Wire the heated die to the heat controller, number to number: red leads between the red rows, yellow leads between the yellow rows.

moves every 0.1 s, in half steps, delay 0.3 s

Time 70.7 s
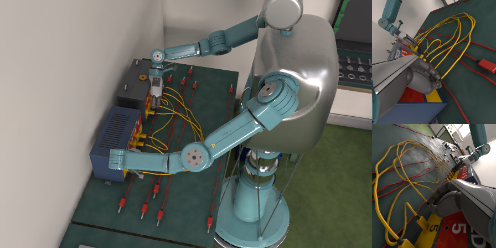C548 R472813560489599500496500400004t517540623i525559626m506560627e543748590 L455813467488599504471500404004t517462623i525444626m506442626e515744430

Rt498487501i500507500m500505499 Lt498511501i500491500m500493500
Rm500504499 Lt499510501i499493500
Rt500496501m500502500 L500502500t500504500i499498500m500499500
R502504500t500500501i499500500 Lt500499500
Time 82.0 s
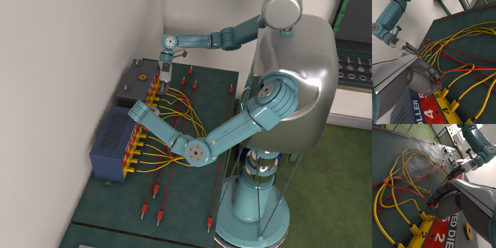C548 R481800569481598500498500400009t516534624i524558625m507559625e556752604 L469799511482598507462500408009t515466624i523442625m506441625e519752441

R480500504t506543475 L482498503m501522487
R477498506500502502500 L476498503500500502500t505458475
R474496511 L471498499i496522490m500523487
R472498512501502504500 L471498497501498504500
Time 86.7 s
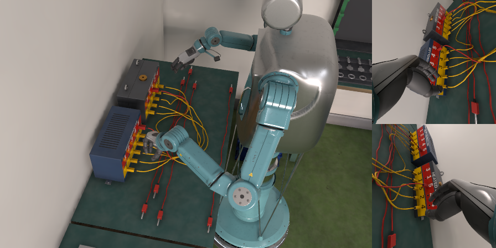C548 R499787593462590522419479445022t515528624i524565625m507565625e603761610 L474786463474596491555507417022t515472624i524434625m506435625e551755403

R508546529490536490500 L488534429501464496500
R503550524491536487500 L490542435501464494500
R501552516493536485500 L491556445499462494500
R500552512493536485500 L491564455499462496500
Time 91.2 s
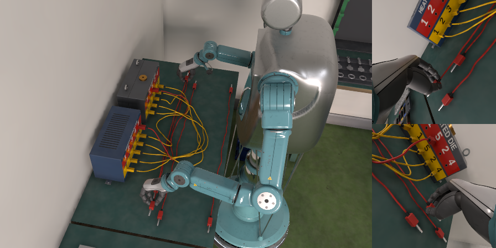C548 R509812605500598521400500498010t516534624i524559626m506559625e603771591 L479810429492598481593500463009t516465624i524442625m506440625e571760404

R577470479500460500500 L586458526500540498500e544426455
R575470478500460500500 L566456557500540498500
R562462472500460498500 L534462583502540500500
R540454466500460498500 L505468599502540500500
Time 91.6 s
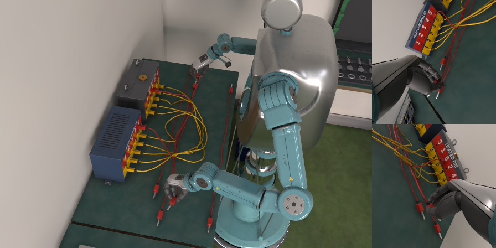C548 R525804601493598520405500470009t516535624i524559626m506559625e619762602 L500801429487598483578500438009t516465624i524442625m506440625e585742388

R496456468498460500500 L485474603500540498500
R454462474498462500500 L472478601500540498500e400534519
R430468483500462498500e402498551 L464480600502540500500e404550539
R422474486500460500500 L460482601502538500500
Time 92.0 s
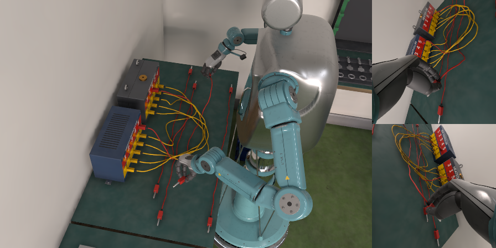C548 R535795594488598517418500443009t516534624i524559626m506559625e630749613 L506793447483598488556500417009t516465624i524442625m506440625e581736384

R420482489500460500500 L458486600502538500500
R419488493498462500500 L456488600502540500500
R418498495498462500500 L452492599500540500500
R418508497500462500500 L447498596500540500500
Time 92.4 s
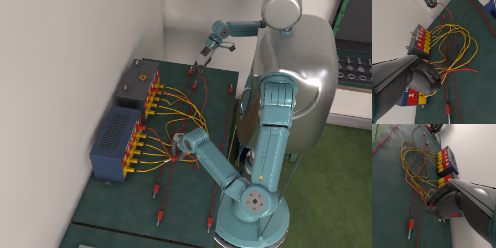C548 R520789590484598513438500422009t516534624i524559626m506559625e612747624 L498789469480598493531499405009t516465624i524442625m506440625e560746391

R421522503500460502500 L438512583502540500500
R428534506498460502500 L432528568502540502500
R440538507500462502500t498511497 L433538543502538502500
R453536509500464502500 L439544524502536500500
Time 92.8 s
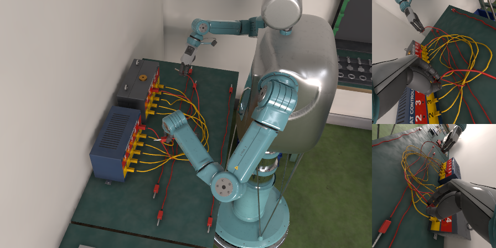C548 R503790589481598508462500407009t516535624i524559626m506559625e590749624 L488789490480598499501499400009t516465624i524442625m506440625e540754409

R467528508500470500500 L455536509500528500500
R479520506500480500500 L470524504500520502500
R489510504t498510497i499495498m500494497 L486514501500510502500
R496502501502498502500t498508498i500496499m500495498
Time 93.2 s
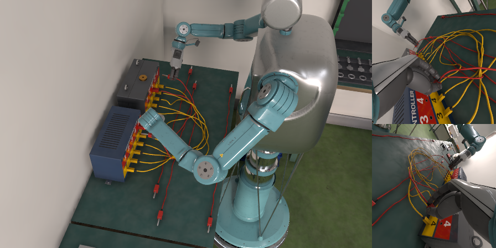C548 R491798591479598501489499401009t515534624i524558625m506559625e572750618 L474797499481598505473500404009t516465624i524442625m506440625e526753424

hold
hold
Rt499509497
hold
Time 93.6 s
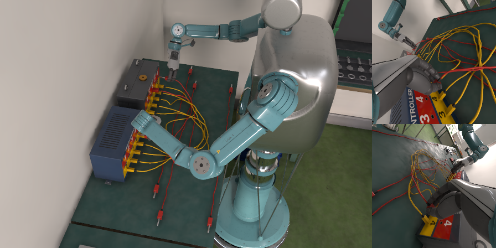C548 R489799591479598501496500400010t515534625i524558625m506559625e566749616 L471799499480598507467500406009t516465624i524442625m506440625e523752428

R500500502499502496500
R496500503499504492500 L496500501500500498500
R492498501499504492500 L492500501
R488500500499502494500 L490500502
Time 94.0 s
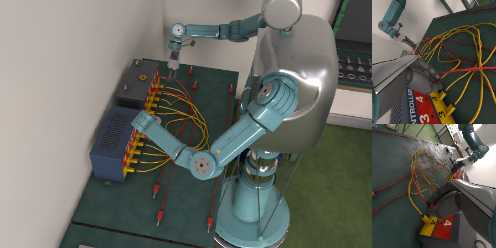C548 R489799591479598501496500400010t515534624i524558626m506560626e566749616 L471799499480598507467500406009t516465624i524442625m506440625e523752428

R486500503 L486498501
R482500503 L482498501
R484500503 L484500503
hold
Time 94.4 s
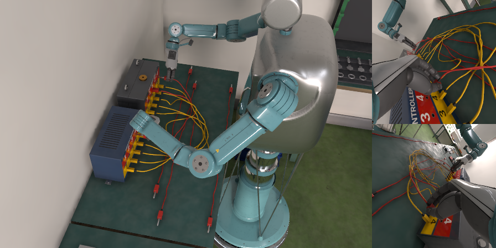C548 R487799592484599500494499400010t515534624i524558626m506560626e563749615 L470800499481598506467500406009t516465624i524442625m506440625e522752429

hold
L500498500
hold
Rt501516495i498493497m499491496 Lt502475490i498511496m500512495
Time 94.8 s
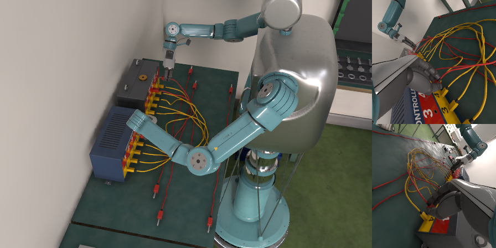C548 R485799592484599500494499400010t515534624i524558626m506560626e560748614 L467800499481598506467500406009t516465624i524442625m506440625e521751431

Rt503527489i497487495m499486493 L500500500500502498500t505462480i496518492m499519490
R496500501t503531485i497485493m499484491 L494500501t506457475i495521490m498522488
R486500503t504532485i497485494m499483492 L486498503t506457474i496522489
R479498506 L478498502
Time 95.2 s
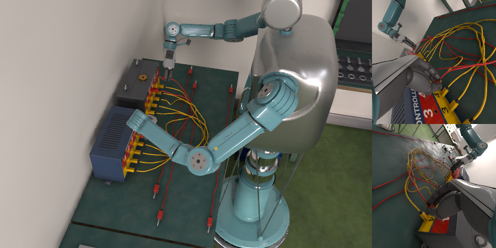C548 R485799592484599500494499400009t515534624i524557625m506559625e560748614 L467799499481598506467500406008t516464624i524442625m507440625e521751431

R475498509500502502500t504534484i496484493m499482491 L474500501500500502500t504456474m496523488
R472500512t505538480i495481491m499479489 L467498498501498504500i497523489
R470498512501502504500t505541477i495478490m497477487 L465498499501496504500
R466498513t506542475i495476489m496475487 L461498499
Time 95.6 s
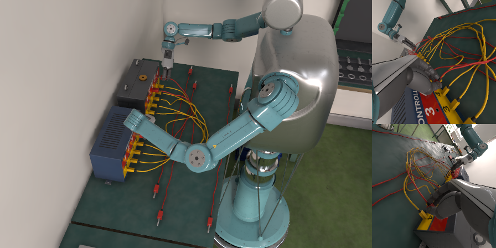C548 R483799593484599500493499400007t516536624i525557625m506560626e558747613 L465799500482598506466500406007t516463624i521442625m508440625e519750433

R466498513501504504500t507542475m498475486 L462500501
R473498509i496475488m498474485 L468500502
hold
R483498507 L482498499m497526486
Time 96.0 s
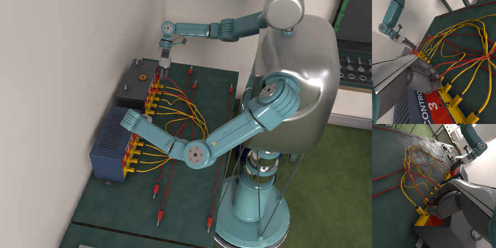C548 R479799594483599500493499400007t516538624i525558626m507561627e554745611 L462799500482598507466500406006t518462624i524441626m507439626e517748436

R487498507500502502500 L485500499
R491498504 L492500500500498502500
R494500501500502502500 L496500501
R496500501 L498500500498500500500
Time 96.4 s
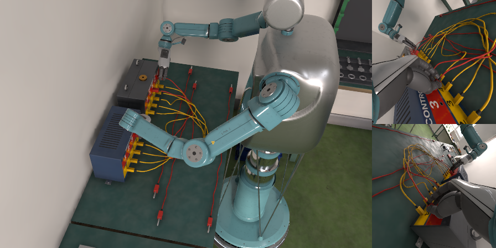C548 R479799594484599500493499400007t516538624i524559626m506561627e553745610 L461799500482598507466500406006t518462624i524441626m507439626e516748437

R496500501500500500500
hold
hold
Rt506541476i495475488m499474486 Lt505458475m498525486
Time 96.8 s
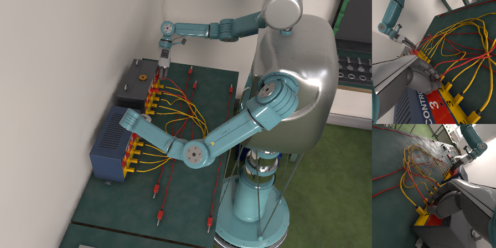C548 R479799594484599500493499400007t515538624i524558626m506561627e554745611 L461799500482598506466500406006t517462624i524441626m507439626e517748436

Rt504531485i497482492m499480490 Lt503469484i497517492m498518490
Rt501510496i499496498m500494496 Lt500490496i499504498m499506496
Rt500493500i500506499m501504498 Lt499507500i500495500m501496499
Rt499491501i500508500m501505499 Lt498510500i500493500m501495499
Rt499490501i499507500m501504499 Lt498510501i500494500
Rt500494501i499505500 Lt499506501i500495500
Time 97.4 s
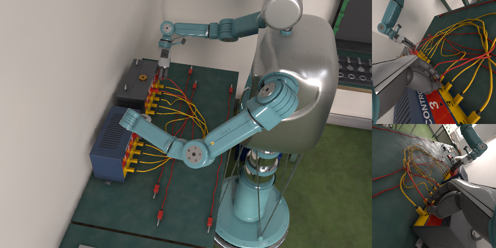C548 R479799594484599500494499400008t516537624i525558626m505561627e554745611 L462799500482598506466500406008t517463624i524441625m505439626e517748436

Rt500499500i499501500 Lt500501500i500499500
Ri500499500m500499500 Li500501500
Lm500501500
R502498500 L502500500
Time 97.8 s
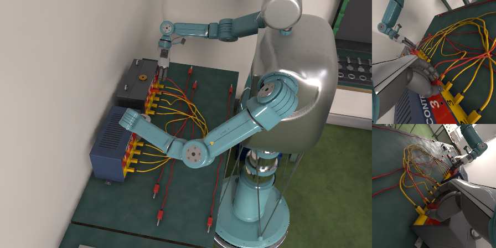C548 R478799594484599500493499400024t515527625i524566625m507566625e554745611 L461799500482598506466499406024t515473624i524434625m506434625e517748436

R506492499500502502500 L506494499500498502500
R508486499501506504500 L510486498501494504500
R514476497501514508500 L514474497504486509500
R518468499502522512500 L517466495505480513500
R526462497503526514500 L525460493505474517500
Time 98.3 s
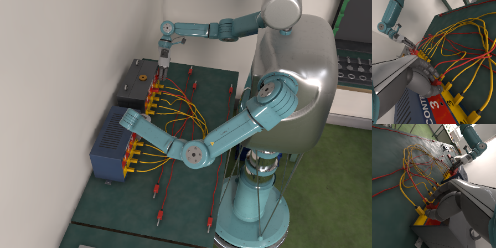C548 R479799594483599500493499400022t515528625i524566625m507565625e555745611 L461799500481598506467499406022t515472624i524435625m506435625e517748435

R531458500501530516500 L530458488506470519500
R537464503499532516500 L537466481508468521500
R545472510499530516500 L540474474510470520500e567522446
R548482517497530517500 L538482466512470518500
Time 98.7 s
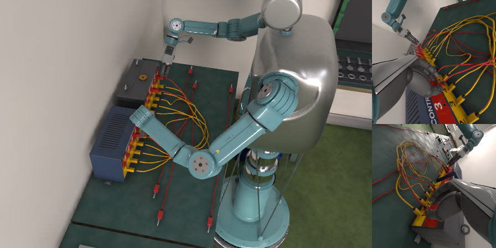C548 R483792593476597505479500402022t515528625i524566625m507565625e566748617 L465792499471596505480499402022t515472624i524435625m506435625e523751426

R547490524497532515500 L535490459513468516500
R542496529496532513500 L528496454513468514500
R537498536494532513500e576500502 L521500449512468512500
R534502540494532511500 L515502448514466510500
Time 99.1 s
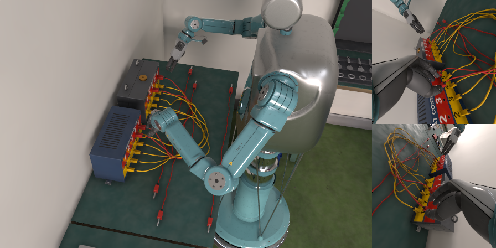C548 R491786596466593511457495410022t515528625i524565625m507565625e585749623 L472786493457590503503505400022t515472624i524435625m506435625e537755414

R531504543493534507500 L512504447514466508500
R527504546493534505500 L508504448513466504500
R525504546491534506500 L506506446513466502500
R523506546491534504500 L504508446514464497500
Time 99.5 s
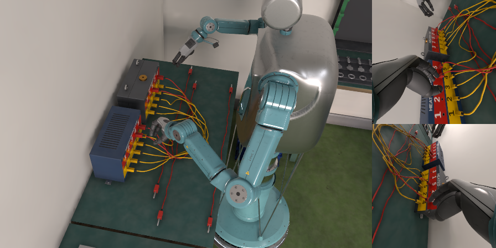C548 R500785603461591517437487423022t515528625i524565625m507565625e602749624 L477785483448586500527517405022t515472624i524435625m506435625e553758406

R523512546492534500500 L502510449513464495500
R521518545491534496500 L500516449511466492500e550518527
R520524543491534494500 L501522451508466488500e541518531
R517532537493534493500 L502530457508466486500
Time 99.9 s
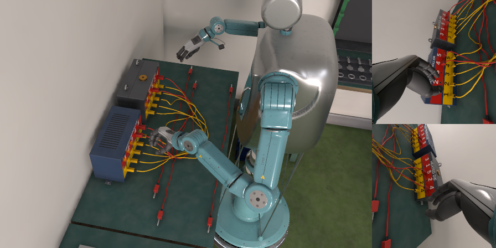C548 R505786613462590520421479443022t515528625i524565625m507565625e612750621 L479786471448585496550526417022t515472624i524435625m506435625e568760405

R514538530492534491500 L501538463507466484500
R508544523492532489500 L499544472507468482500
R506548519492532489500 L498548480504468481500
R503550516493532487500 L497550484502468479500
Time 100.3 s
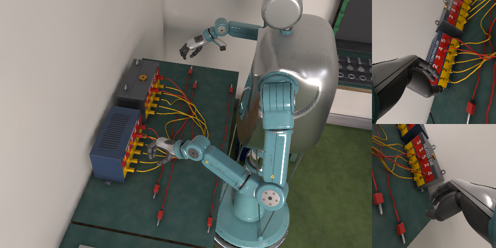C548 R510791623471593523408480466022t515528625i524565625m507565625e616754615 L479791460457590490571527435022t515472624i524435625m506435625e577764411

R502550512495532487500 L495550487500468480500
R501546508495532485500 L496546491500468480500
R501538508495530485500 L497538493498470480500
R499526506497528486500 L497528494498474480500
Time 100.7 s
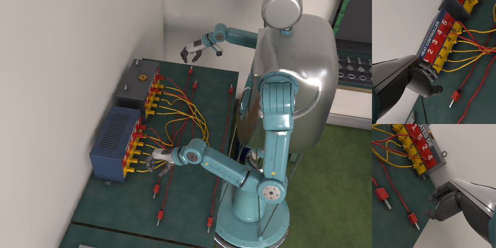C548 R512801627484596522401486490022t515528625i524565625m507565625e613761607 L479801455473595486587518455022t515472624i524435625m506435625e578769421

R499518504500522488500 L497518496497478484500e474508523
R498508500499512492500 L498508498498488490500e481502506
L500502500499496496500
hold
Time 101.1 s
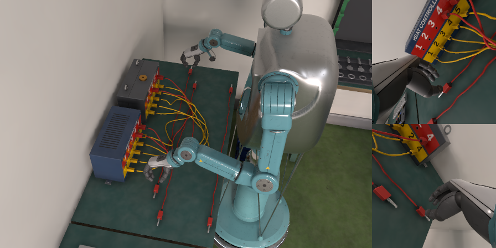C548 R513810629500598521401497513022t515528625i524565625m507565625e607766600 L479810453491598481597504475022t515472624i524435625m506435625e574772432

hold
hold
hold
R500514502502500500500 L500514500
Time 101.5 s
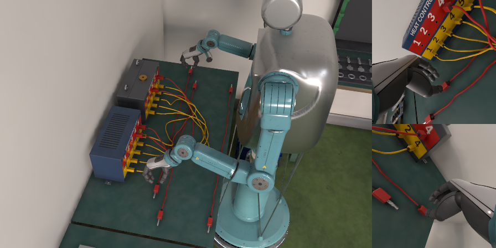C548 R513811629504598520402501519022t515528625i524565625m507565625e604767598 L479811453497598480598499481022t515472624i524435625m506435625e572773433

R500528502 L500528500
R500538500 L498536500500500502500
R500538500500500502500 L498538500
R500532500 L500532500
R500522500 L500522500
